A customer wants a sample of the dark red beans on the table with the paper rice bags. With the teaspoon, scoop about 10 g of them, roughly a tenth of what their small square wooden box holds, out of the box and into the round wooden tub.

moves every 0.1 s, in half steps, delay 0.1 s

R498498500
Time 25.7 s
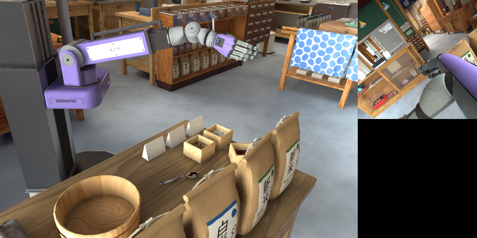C528 R572568523595525517519497402093t515490622i521603619m504605623r487605619l472601598e494565545

hold
Ri501500500r500493502l500498501
Ri502500500m501500500r500464501l501481507
Rm502500500r501442485l504457503
Rm502500500r503439464l509440482
Ri501500500r504462462l509452467
Rr503484472
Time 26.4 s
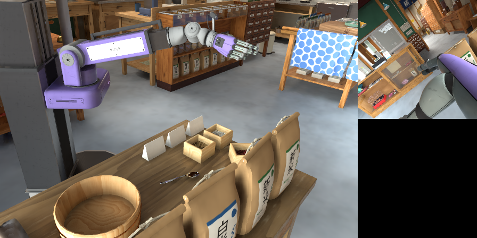C528 R572568523595525517519497402093t515490622i523603619m505605623r487558615l474570605e494565545

Rr501497491l502495487
Rr500499497l502499498
R500496498r500499498l501499498
R500486498e500486500
R498472498e500474500
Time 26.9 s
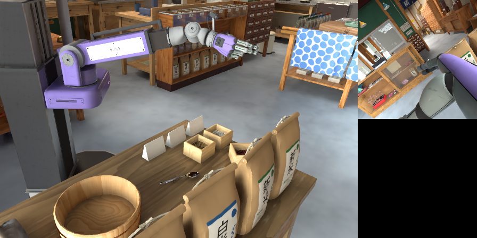C528 R572567523595525517519497402093t515490622i524603619m506605623r491531581l481533573e494565545

R498458500l501500498e500460500
R498448500r500500499e500450500
R500436500e502440500
R498444498e500446500
R498448498r500500499e500450500
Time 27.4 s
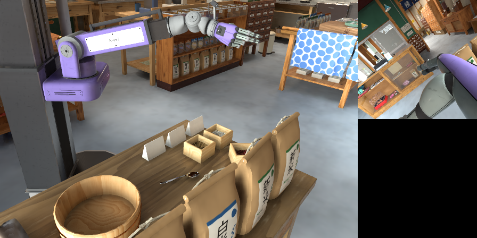C528 R572555523595525518519497402093t515490622i524603619m506605623r491531579l482533570e494555545

R498450498e500450500
R500448500e502450502
R498448500e500450500
R498448500e500450500
R498448498e500450500
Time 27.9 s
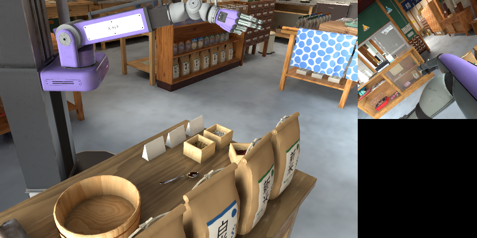C528 R572543523595525517519497402093t515490622i524603619m506605623r491531579l482533570e494543545

R500448498e502450500
R498450498e500452500
R498452500e500454500
R498458500e500458500
R500468500e502468502
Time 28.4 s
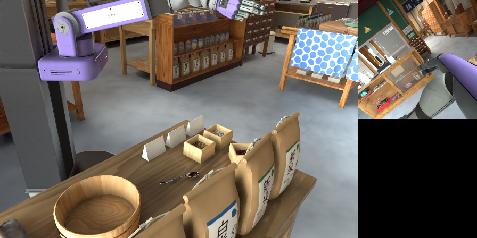C528 R572532523595525517519497402093t515490622i524603619m506605623r491531579l482533570e494531545

hold
hold
R498498498
hold
hold
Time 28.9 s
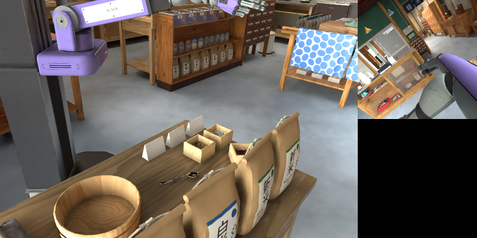C528 R572529523595525517519497402093t515490622i524603619m506605623r491531579l482533570e494527545

hold
R494506492498500502500t500503500i500498501m500497500
R485516483498500504500t500506500i500495502m500494500
R474536463495500510500t500509500i500492502m500491500
R463552448493500514500t500510500i500490503m500490500
R456566436491502519500t500511500i500491502m500489500
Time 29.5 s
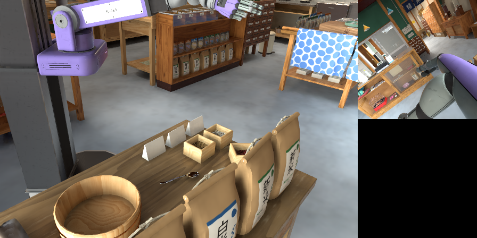C528 R569534518594530517519496402085t515498622i524597621m506598623r491531579l482533570e492528543

R452572431489502519500t500511500i500493502m500489500
R450572429489502521500t500510500i500492501m500489500
R450574429489502521500t500508500i500491500m500489500
R450572429489502521500t500506500i500489500m500495500
R450574427487502523500t500505500m500495500
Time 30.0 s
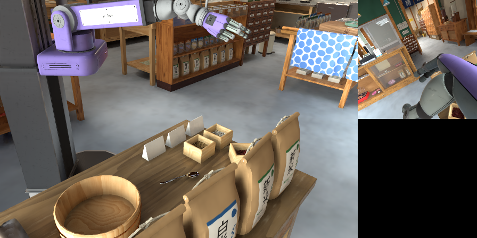C528 R559550503589544513519491402057t515511622i524584623m506582623r491531579l482533570e484538531

R448572427487502523500t500505500i500497500
R450570429489502523500t500498500i500499500r500500499
R448572427489502523500t501509498i499492499m500491498r500500497l501499498
R450570427489502523500t500499500i500499500m500499500r500500499l500500501
R450570427487502521500t500502500l500500501
